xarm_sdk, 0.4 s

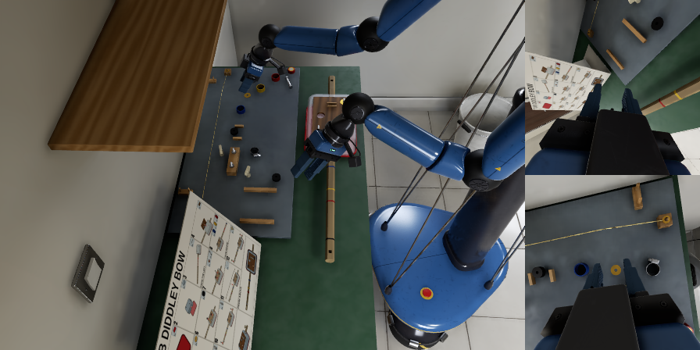R 637 -482 65, 45 -11 -88, -25 -97 0, 40. L 539 28 188, 63 15 -76, -74 -16 -65, 40. Base. Camera 687 723 1142, -4 -60 -80, -98 16 -8
right.set_servo_cartesian([637.2, -482.5, 65.2, -179.9, -27.8, -14.2])
right.set_gripper_position(359)
left.set_servo_cartesian([538.9, 27.8, 188.3, -139.4, 0.6, -77.5])
left.set_gripper_position(360)
base.move(0.0, 0.0, 0.0)

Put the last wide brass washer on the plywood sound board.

right.set_servo_cartesian([637.2, -484.2, 39.3, -180.0, -28.2, -14.2])
right.set_gripper_position(332)
left.set_servo_cartesian([539.1, 27.7, 188.1, -139.4, 0.6, -77.5])
base.move(0.0, 0.1, 0.0)
